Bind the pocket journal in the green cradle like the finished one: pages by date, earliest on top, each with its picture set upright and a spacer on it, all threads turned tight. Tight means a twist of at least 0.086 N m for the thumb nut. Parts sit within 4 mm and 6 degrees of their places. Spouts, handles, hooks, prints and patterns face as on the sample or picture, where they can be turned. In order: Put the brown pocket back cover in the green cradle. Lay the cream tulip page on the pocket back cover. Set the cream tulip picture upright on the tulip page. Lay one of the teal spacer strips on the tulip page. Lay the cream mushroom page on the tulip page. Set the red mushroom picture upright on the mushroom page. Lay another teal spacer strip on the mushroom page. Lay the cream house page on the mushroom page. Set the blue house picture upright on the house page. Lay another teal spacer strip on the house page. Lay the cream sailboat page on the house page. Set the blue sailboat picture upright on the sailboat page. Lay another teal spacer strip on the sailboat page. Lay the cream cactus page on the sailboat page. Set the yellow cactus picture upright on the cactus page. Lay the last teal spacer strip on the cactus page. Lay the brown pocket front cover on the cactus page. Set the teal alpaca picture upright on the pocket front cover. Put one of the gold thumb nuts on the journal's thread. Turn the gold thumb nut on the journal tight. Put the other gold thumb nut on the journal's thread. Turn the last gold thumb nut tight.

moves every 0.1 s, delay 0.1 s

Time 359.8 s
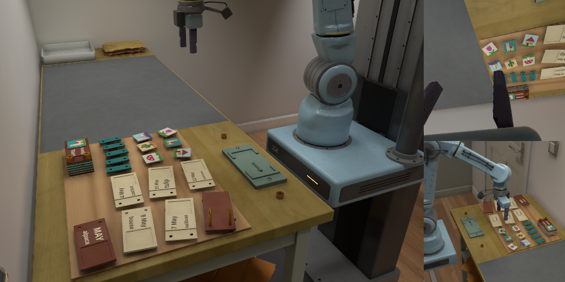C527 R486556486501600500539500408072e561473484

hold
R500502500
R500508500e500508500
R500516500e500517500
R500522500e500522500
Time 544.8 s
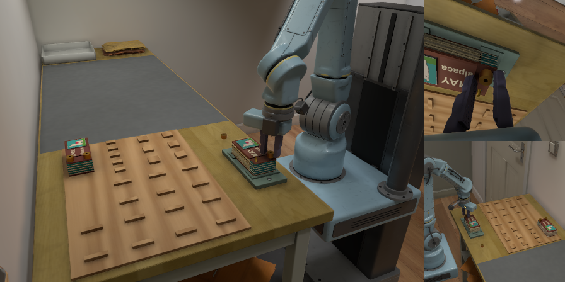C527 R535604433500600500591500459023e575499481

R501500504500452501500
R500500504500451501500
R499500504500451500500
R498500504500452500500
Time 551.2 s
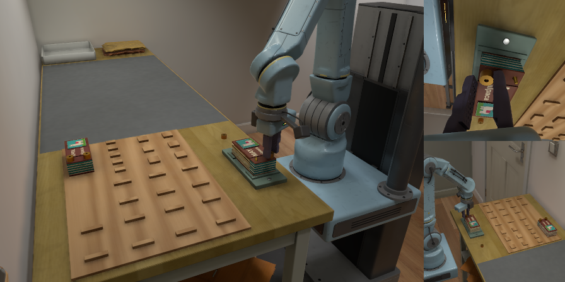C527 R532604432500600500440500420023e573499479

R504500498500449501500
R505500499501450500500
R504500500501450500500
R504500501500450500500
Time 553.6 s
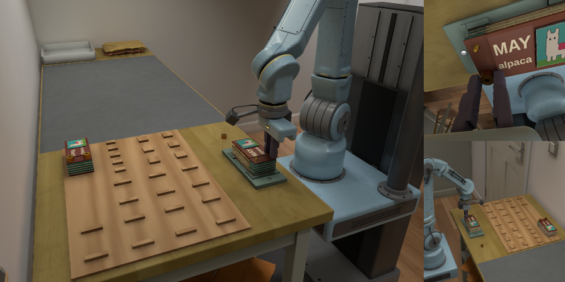C527 R532604436500600500466500594016e575499481

R500500500
hold
hold
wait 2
R501500500500520500500
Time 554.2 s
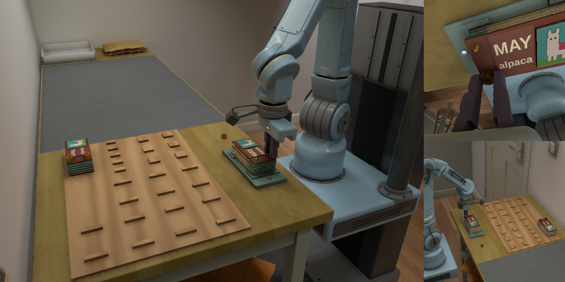C527 R532604436500600500466500594015e575499481

R503500501500540500500
R503500500500547500500
R503500500500547500500
R503500499500547500500
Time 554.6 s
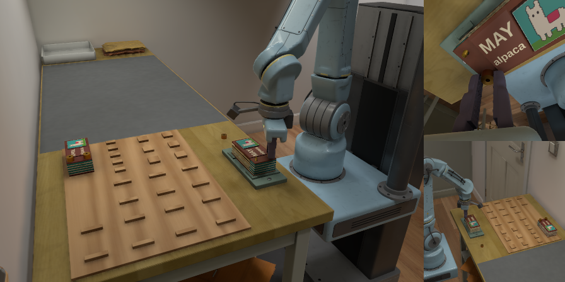C527 R533604436500600500520500598015e576499481

R503500499500548500500
R502500498500548499500
R502500498499548499500
R502500498500548500500
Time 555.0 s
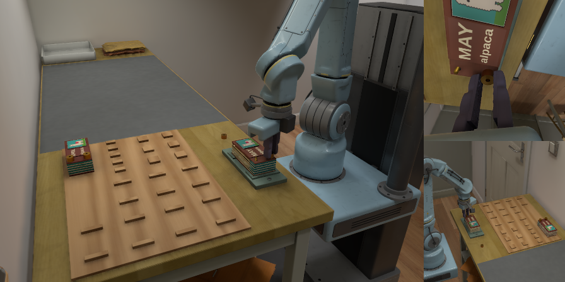C527 R535604435500600500580500560015e576499481

R501500498500548500500
R500500497500548500500
R500500497500548500500
R499500497500548499500
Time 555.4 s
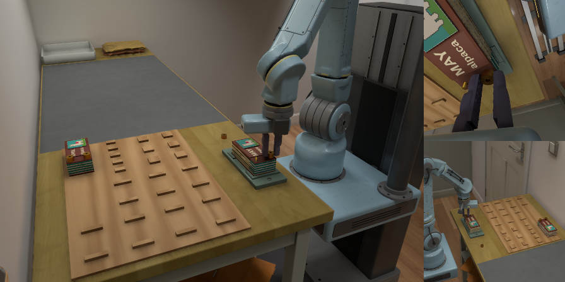C527 R535604434500600500600500502015e576499481

R499500497500548499500
R498500498500549500500
R498500498500549500500
R497500498500550499500
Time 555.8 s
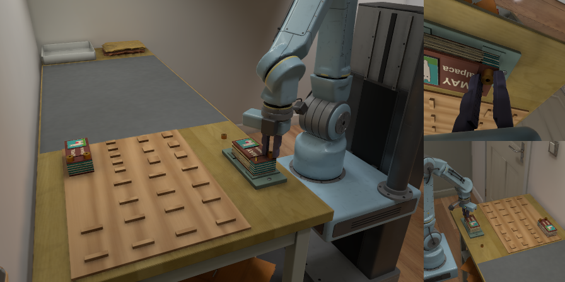C527 R535604432500600500576500435015e575499480

R497500499500550499500
R497500499499550500500
R497500500499550500500
R497500500500550500500
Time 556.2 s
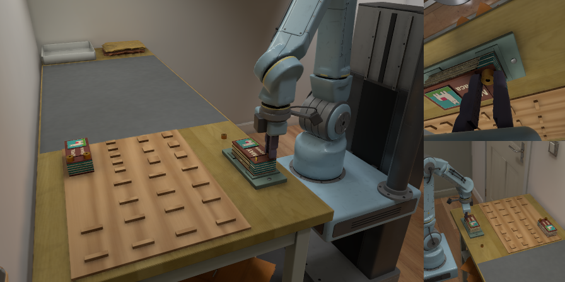C527 R533604432500600500503500400015e574499479

R497500501500550499500
R497500502499550499500
R497500502499550500500
R498500502500550500500
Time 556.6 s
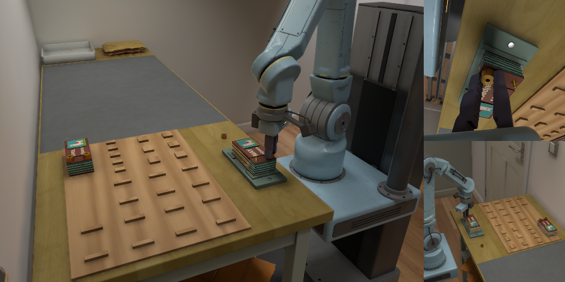C527 R532604432500600500442500419015e573499479

R499500503500550500500
R499500503499550500500
R499500504499550500500
R500500504499550500500
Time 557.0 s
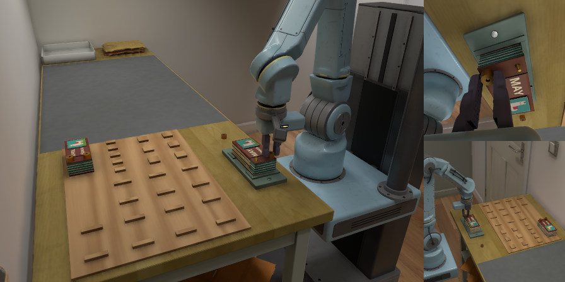C527 R531604433500600500402500481015e573499479

R501500503500549500500
R501500503500549500500
R501500502500538500500
R501500501500518500500
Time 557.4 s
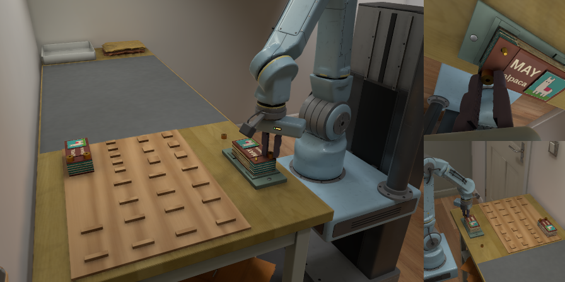C527 R531604435500600500414500552015e574499480

hold
hold
R499500500500494500510
R499500500500486500507
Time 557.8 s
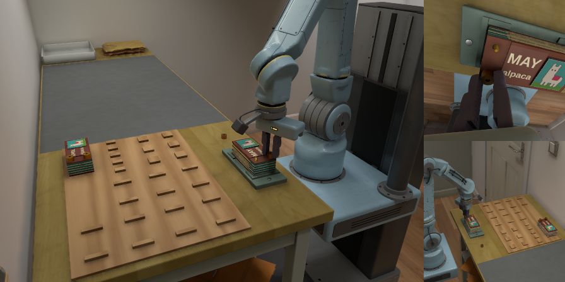C527 R532604435500600500423500564015e574499480

R498500499500471500500
R497500498500457501500
R498500496500451501500
R499500496500449500500
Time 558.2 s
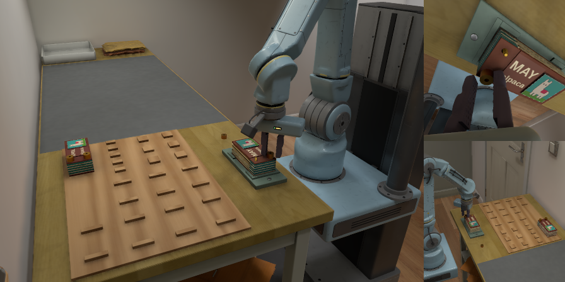C527 R531604435500600500404500529023e574499479

R500500495500449500500
R501500495500450500500
R502500496501450500500
R503500497501449500500
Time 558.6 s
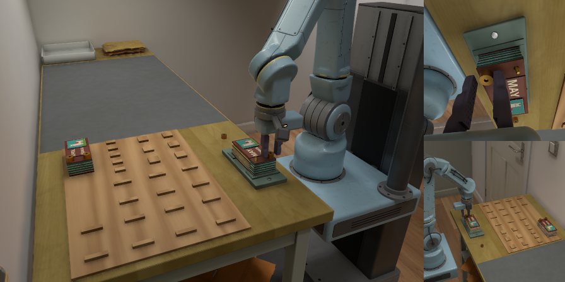C527 R531604433500600499410500456023e573499479

R504500497500449501500
R504500498500450501500
R504500499500450500500
R504500499501449500500
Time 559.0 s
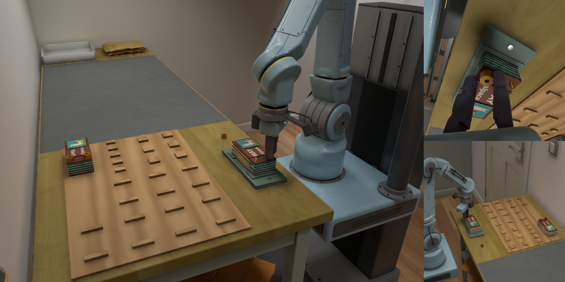C527 R532604431500600500465500406023e573499479

R504500500501449500500
R505500501500449500500
R504500502500450500500
R504500502500451501500
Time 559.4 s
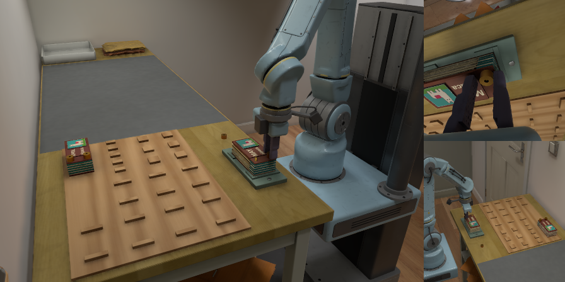C527 R534604431501600500539500408023e574499479

R503500503500452501500
R503499504500452500500
R501500504500451500500
R501500504500451501500
